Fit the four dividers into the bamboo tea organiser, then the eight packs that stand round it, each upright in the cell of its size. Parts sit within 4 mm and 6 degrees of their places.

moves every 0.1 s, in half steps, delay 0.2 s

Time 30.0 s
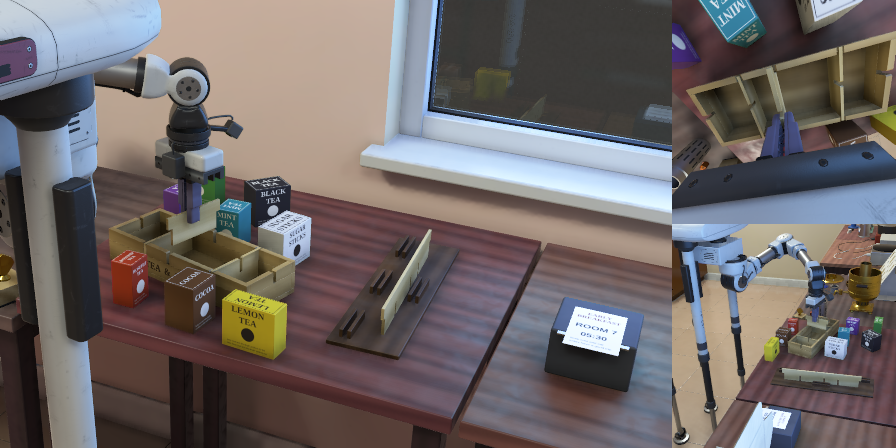C524 R450662611500600500580501440004e364589587

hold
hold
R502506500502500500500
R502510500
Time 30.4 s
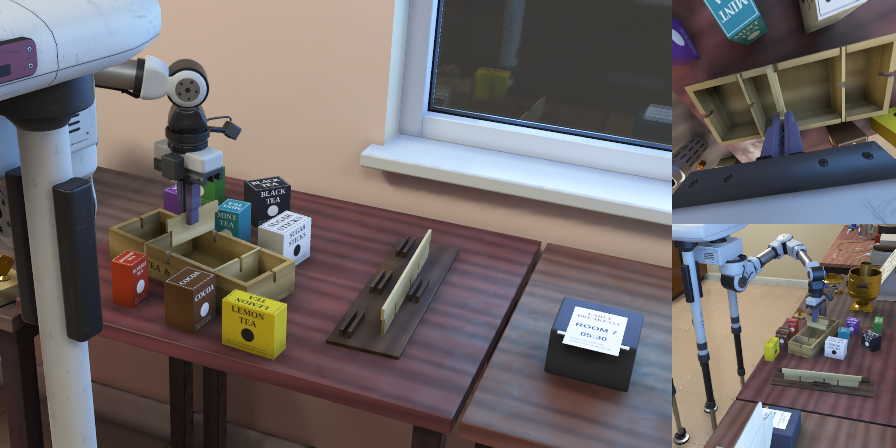C524 R450662611500600500581500441004e364589586

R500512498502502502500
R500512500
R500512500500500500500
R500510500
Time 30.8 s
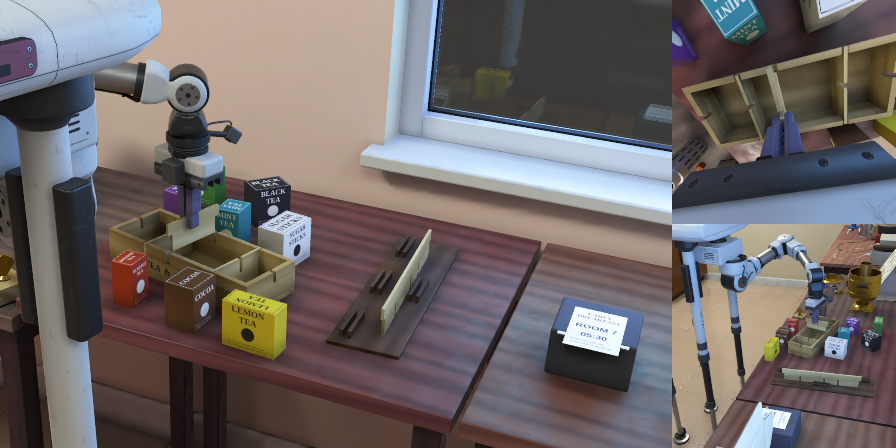C524 R450664611499600502580502440004e364590587

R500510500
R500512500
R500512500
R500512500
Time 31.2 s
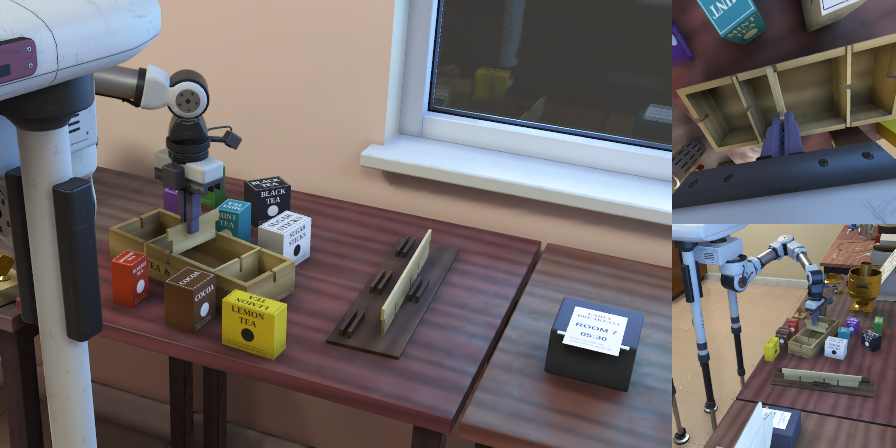C524 R450666611499600501580501441004e365591587

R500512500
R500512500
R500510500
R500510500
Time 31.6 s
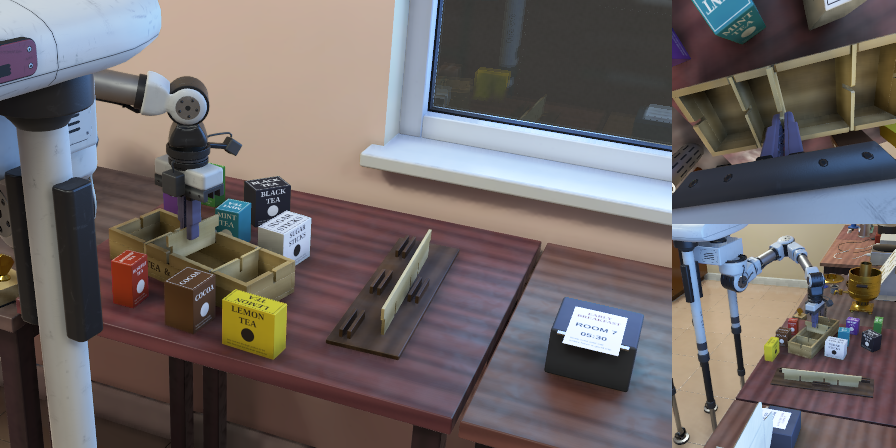C524 R450669611499600501580501441004e365592588

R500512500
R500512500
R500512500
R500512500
